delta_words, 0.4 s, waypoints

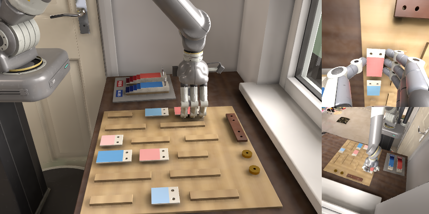R 92 516 884, 0 100 -2, 4 -2 -100, 48, tips 0 -37 176, 30 35 178, 0 34 178, -30 34 178. Camera 548, -1 50 87, 100 2 0

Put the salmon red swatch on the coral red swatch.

R left 9 up 57 away 19 tipaway 0 close 16t500504499i500498499m500497499r500498499
